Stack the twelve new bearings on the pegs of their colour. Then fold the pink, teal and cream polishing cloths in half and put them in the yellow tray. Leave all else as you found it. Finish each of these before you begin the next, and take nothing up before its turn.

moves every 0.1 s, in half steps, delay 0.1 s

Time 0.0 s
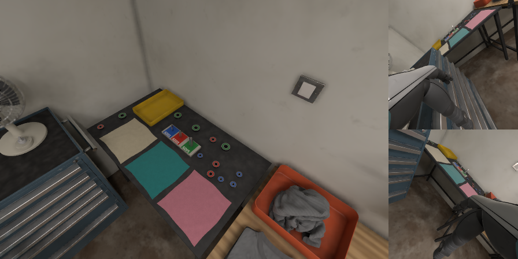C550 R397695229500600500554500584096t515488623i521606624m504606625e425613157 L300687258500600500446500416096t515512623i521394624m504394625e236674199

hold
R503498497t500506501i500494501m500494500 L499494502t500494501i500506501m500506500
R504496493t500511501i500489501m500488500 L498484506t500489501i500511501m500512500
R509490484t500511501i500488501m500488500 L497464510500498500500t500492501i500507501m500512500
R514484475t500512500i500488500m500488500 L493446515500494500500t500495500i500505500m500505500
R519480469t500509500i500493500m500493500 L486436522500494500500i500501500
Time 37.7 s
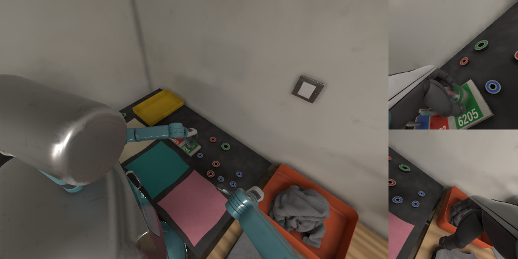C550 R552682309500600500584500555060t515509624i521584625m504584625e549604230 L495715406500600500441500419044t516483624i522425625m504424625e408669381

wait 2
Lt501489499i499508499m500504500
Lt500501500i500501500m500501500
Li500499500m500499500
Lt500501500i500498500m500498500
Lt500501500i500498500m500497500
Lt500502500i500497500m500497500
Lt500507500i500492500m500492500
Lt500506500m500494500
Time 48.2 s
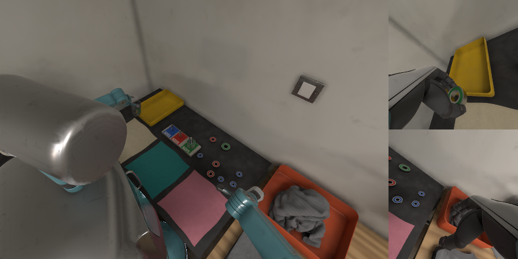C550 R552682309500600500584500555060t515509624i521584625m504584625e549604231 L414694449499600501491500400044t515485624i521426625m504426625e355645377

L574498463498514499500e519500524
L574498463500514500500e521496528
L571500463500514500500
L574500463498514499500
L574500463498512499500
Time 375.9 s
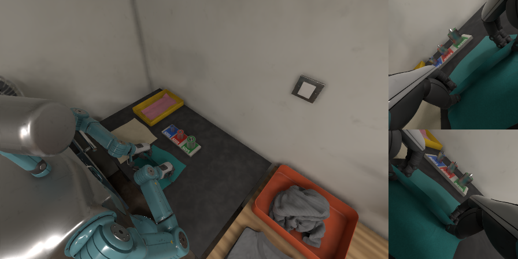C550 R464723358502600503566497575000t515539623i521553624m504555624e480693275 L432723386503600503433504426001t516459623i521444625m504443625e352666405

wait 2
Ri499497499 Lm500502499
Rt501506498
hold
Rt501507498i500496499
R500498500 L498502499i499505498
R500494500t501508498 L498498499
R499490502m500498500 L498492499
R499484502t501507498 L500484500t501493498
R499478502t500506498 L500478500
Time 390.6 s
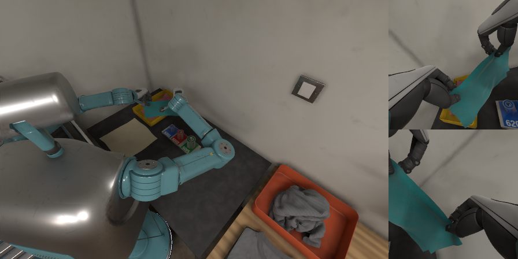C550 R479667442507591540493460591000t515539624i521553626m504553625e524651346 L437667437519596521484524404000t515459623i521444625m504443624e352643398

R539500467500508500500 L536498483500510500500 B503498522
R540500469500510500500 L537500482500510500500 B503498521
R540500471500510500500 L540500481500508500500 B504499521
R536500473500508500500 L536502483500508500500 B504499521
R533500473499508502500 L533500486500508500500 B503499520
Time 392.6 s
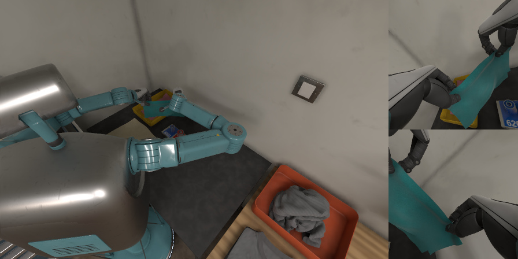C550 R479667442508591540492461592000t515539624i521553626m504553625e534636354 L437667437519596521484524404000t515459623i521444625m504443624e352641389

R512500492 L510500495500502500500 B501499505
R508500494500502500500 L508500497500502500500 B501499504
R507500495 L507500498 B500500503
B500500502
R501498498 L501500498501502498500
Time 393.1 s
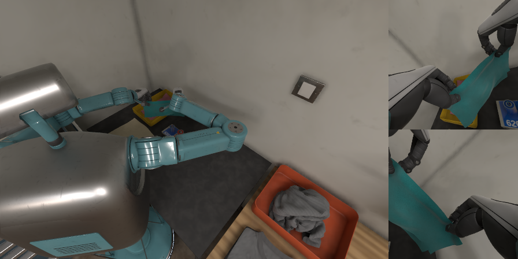C550 R479667442507591540492461592000t515539624i521553626m504553625e535633354 L437667437519596521485524404000t515459623i521444625m504443624e353641388

hold
L500500500500500500500
hold
hold
hold
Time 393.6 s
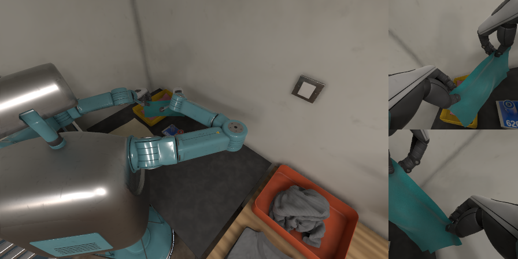C550 R479667442507591540492461592000t515539624i521553626m504553625e535633354 L437667437519596521485524404000t515459623i521444625m504443624e352641388

hold
hold
hold
hold
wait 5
R500500506500498500500
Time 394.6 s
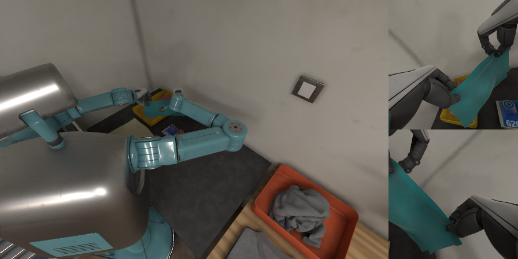C550 R479667442507591540492461592000t515539624i521553626m504553625e535633354 L437667437519596521485524404000t515459623i521444625m504443624e352641388

R499500510498496499500 L500500503498498499500e500488503
R500500518497492500500 L502502507497496497500e502482504
R501500530496488499500 L503502508497494497500e506482502
R500502540494484498500 L505502510495492496500e510486501
R499504547494482498500 L505504512497490495500e513488500
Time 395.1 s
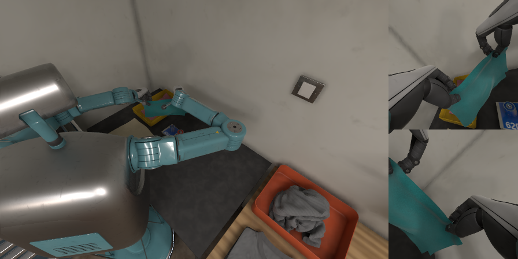C550 R479667447505592538485463592000t515539624i521553626m504553625e534634356 L437667438520596520488522403000t515459623i521444625m504443624e353639388

R498506548494480498500 L507508514497488495500e516490500
R498506548494478498500 L508510512494488495500e517492499
R496508544494480498500 L508512512494488495500e517492499
R496512539494482498500 L508514512497490495500e514494499
R497516531495484496500 L506520511497490495500e514498499
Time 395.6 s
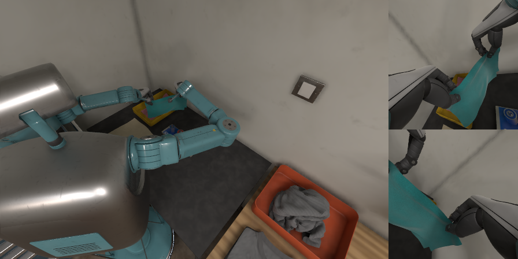C550 R478669459501594533467469589000t515539624i521553626m504553625e530639363 L439670441523596518500518402000t515459623i521444625m504443624e357636388

R498522524495486496500 L506526508497488495500e514502496
R500534518495488496500 L506534505497488495500e515510495
R500544516495488496500 L507544504495490496500
R500552516495488496500 L505552504495490496500
R500556516495490496500 L505554504498490496500
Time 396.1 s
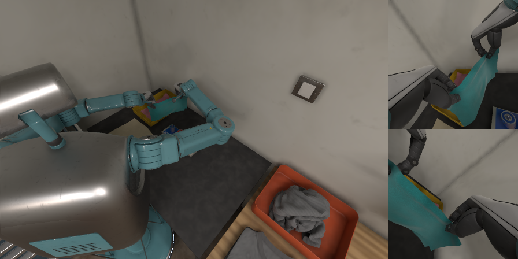C550 R477677465500596528455475586000t515539624i521553626m504553625e526642369 L441679443525595516510514402000t515459623i521444625m504443624e361638387

R500554516498492496500 L506552502498492496500
R497550516500492497500 L505548504498494496500
R492546519500494500500 L501546508500494497500
R488542524502494501500 L497542510503496497500
R483540525503494503500 L491538513503496497500
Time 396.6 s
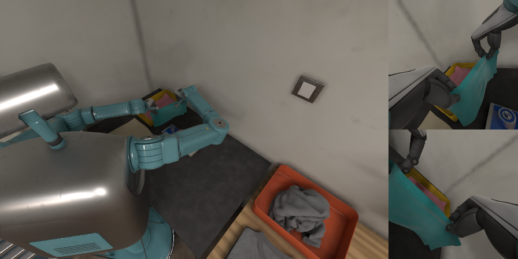C550 R476691469500596526449477583000t515539624i521553626m504553625e522648372 L442692445527595517517513402000t515459623i521444625m504443624e365645384

R481536528503496503500 L486538517504496498500
R478532529504496501500 L486532520505494497500
R477526530504496501500 L483530520507494498500
R475522532507496501500 L480524523508492499500
R474520533507496501500 L478522526507490501500
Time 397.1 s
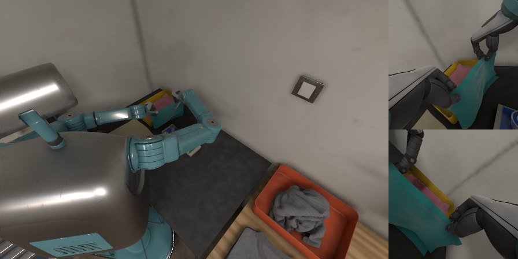C550 R471700477497596529445474579000t515539624i521553626m504553625e515653378 L439701450528593523522517404000t515459623i521444625m504443624e365651382

R471518533507496501500 L477520527509488502500
R470516535507496501500 L474518530509488502500
R469514536508496499500 L473516532510490501500
R469514536508496499500 L471516531510490501500
R467514535509498502500 L471514531510492501500
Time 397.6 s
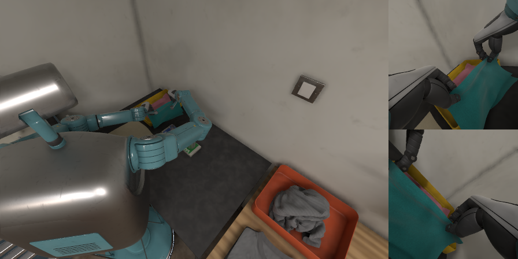C550 R462705488495593536442468575000t515539624i521553626m504553625e502658386 L431707459524591534532525409000t515459623i521444625m504443624e367654380

R468512534510500501500 L472512529509496502500
R467512532511502499500 L471512528508498499500
R466512534514506499500 L470512529508498497500
R466512534515510497500 L470512529507498495500
R464510532515510497500 L469510526507498495500
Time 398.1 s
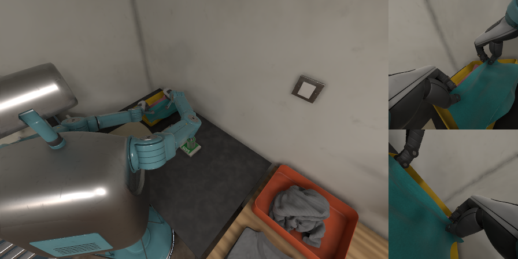C550 R453708497497589546444460573000t515539624i521553626m504553625e490661391 L423710467525588541535531412000t515459623i521444625m504443624e367656380

R463510531517510496500 L469508526507500495500
R463508531516512493500 L468508528505502494500
R465508528516514493500 L471508525505502494500
R469506526516514493500 L472506521505502494500
R475506523514512493500 L477506517504502495500
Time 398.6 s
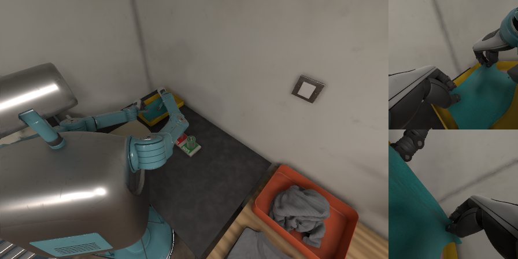C550 R445709505505582557450453572000t515539624i521553626m504553625e478665394 L417712474529585545536534413000t515459623i521443625m504443624e364657380

R477506517509510492500 L480504514503502497500
R485506511508508494500 L489502509503502497500
R492504506507506495500 L493500505
R497502503503504497500
L500500500
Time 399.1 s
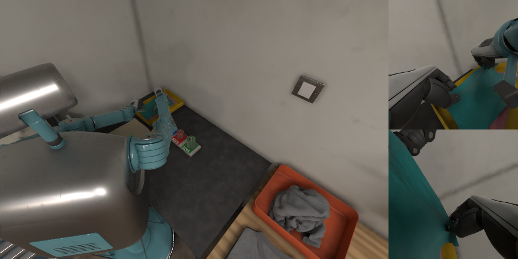C550 R441710508513577562453450572000t515539624i521553626m504553625e463667394 L413712477532583546536534413000t516459623i521443625m504443624e362658380

R502500501
L500500500
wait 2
R503502500 L500502500
R504504498 L500504500
R505508497500502500500 L501508498500502497500
R504510495501504498500 L500512497501504496500
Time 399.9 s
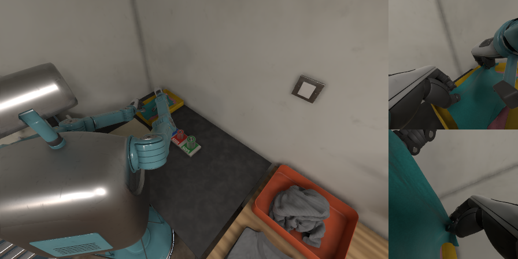C550 R441711508514577562453450572000t515539624i521553626m504553625e463667394 L413713477532583546536534413000t516458623i521443625m504443624e363658380

R504512495 L500514497501504496500
R507512495501502498500 L501512498500504494500
R507512495500504500500 L503512497500504497500
R505512494 L501514498500504497500
R504508495501502498500 L500510497
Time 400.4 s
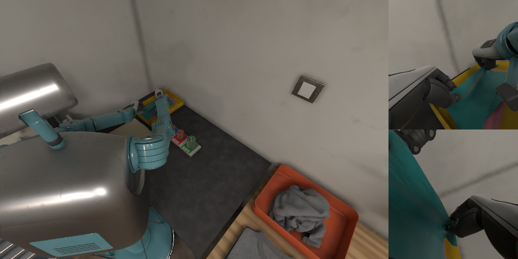C550 R443714507516577562454450574000t515539624i521553626m504553625e461669392 L414716476537582545534533412000t516458623i521443625m504443624e363659379

R504504498501502498500 L501506498500502497500
hold
hold
hold
Rt501509497i500494498m501498499 L499498502t500496498i500505498m500501499
R499498502t501501499i500502500m501504500 Lt500503500i500499499m500496500
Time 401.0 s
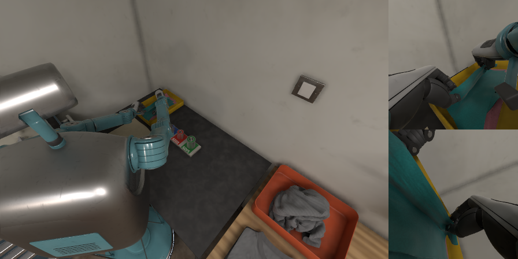C550 R443715506517576562455450574000t515539624i521553626m504554625e461671391 L414717476539581544533532411000t516459623i521443625m504443624e363660378

R496496505t500491500i500511500m500511500 L496496502t499512501i500492500m500491501
R496494505t500487500i500514500m500513500 L495494503t499515502i500490501m500490501
R495494503i500512500 L496494505
R495496503i500506500 L497494503
R496496505m500501500 L497494503
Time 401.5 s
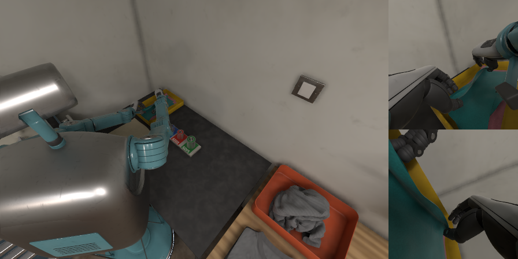C550 R442714507517576562455450574024t515527624i521567625m504567625e460669392 L413716477539581544533532411025t515473625i521434626m504433625e362660379

R496494505 L495496503
R496494505 L496498502
L499496502
R499494502499500502500 L499492502
R499488502499498502500 L499488502500500503500
